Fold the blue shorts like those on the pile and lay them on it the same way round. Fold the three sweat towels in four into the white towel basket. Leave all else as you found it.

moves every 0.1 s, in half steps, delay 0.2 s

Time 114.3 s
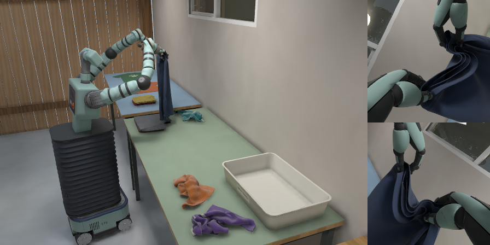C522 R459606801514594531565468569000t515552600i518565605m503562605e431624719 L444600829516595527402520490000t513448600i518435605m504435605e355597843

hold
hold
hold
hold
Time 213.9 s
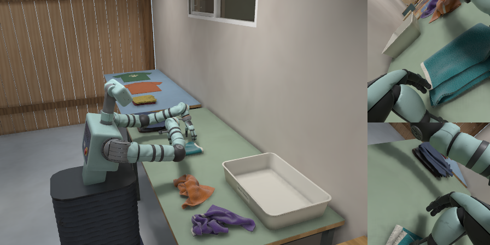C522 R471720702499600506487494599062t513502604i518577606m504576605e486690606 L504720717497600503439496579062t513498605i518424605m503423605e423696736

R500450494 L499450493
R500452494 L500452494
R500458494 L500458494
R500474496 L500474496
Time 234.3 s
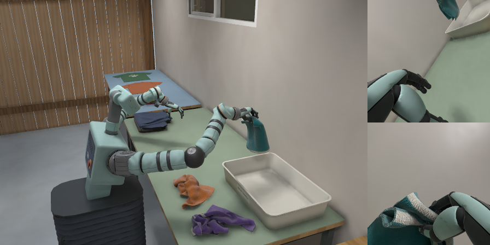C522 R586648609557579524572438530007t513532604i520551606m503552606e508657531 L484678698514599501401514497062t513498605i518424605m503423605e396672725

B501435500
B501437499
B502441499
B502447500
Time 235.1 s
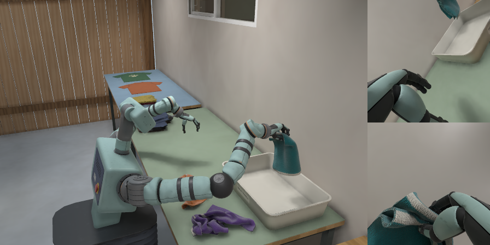C522 R608648558557579524573438530007t513532604i520551606m503552606e530657482 L507678648513599501401513498062t513498605i518424605m503423605e418672676

B500488500
hold
hold
L497498503
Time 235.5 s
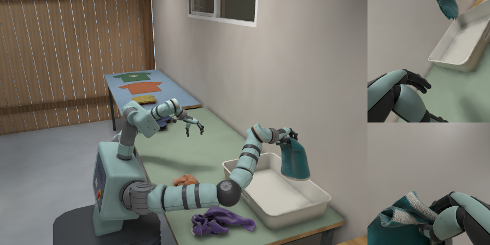C522 R612648548557579524573438530007t513532604i520551606m503552606e534657473 L511677638513599501401514498062t513498605i518424605m503423605e422672667

hold
hold
hold
hold
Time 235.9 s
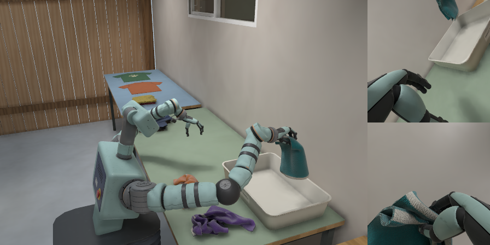C522 R612648550557579524573438530007t513532604i520551606m503552606e534657473 L510678639514599501401514498062t513498605i518424605m503423605e423672667

hold
hold
hold
hold
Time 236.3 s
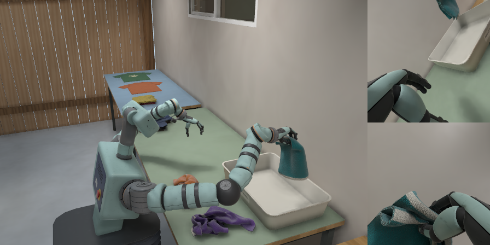C522 R612648549557579524573438530007t513532604i520551606m503552606e534657473 L511678639514599501401514498062t513498605i518424605m503423605e423672667

hold
hold
hold
hold
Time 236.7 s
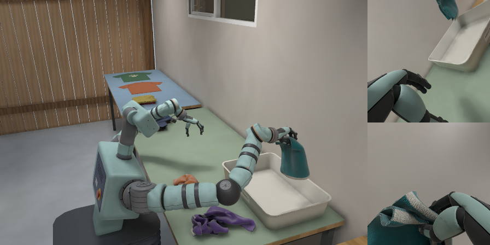C522 R612648549557579524573438530007t513532604i520551606m503552606e534657473 L511678639514599501401514498062t513498605i518424605m503423605e423672667

hold
hold
hold
hold
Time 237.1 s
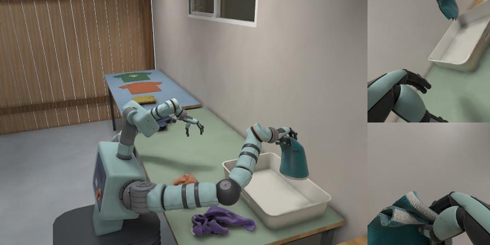C522 R612648549557579524573438530007t513532604i520551606m503552606e534657473 L511678639514599501401514498062t513498605i518424605m503423605e423672667

hold
hold
hold
hold
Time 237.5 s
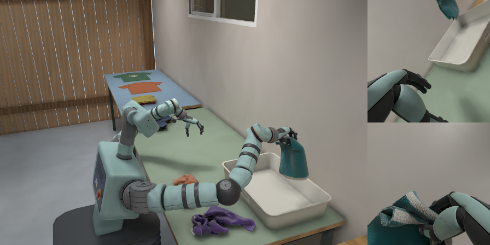C522 R612648549557579524573438530007t513532604i520551606m503552606e534657473 L511678639514599501401514498062t513498605i518424605m503423605e423672667

hold
hold
hold
hold
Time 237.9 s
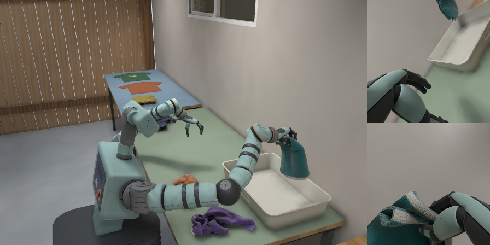C522 R612648549557579524573438530007t513532604i520551606m503552606e534657473 L511678639514599501401514498062t513498605i518424605m503423605e423672667

hold
hold
hold
hold
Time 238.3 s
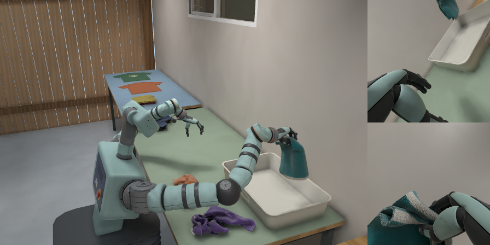C522 R612648549557579524573438530007t513532604i520551606m503552606e534657473 L511678639514599501401514498062t513498605i518424605m503423605e423672667

hold
hold
hold
hold
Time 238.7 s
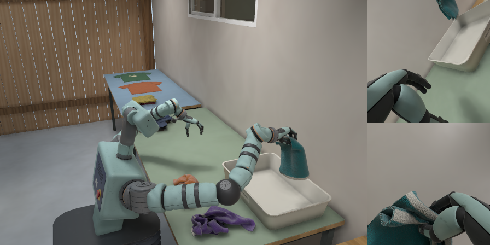C522 R612648549557579524573438530007t513532604i520551606m503552606e534657473 L511678639514599501401514498062t513498605i518424605m503423605e423672667

hold
hold
hold
hold
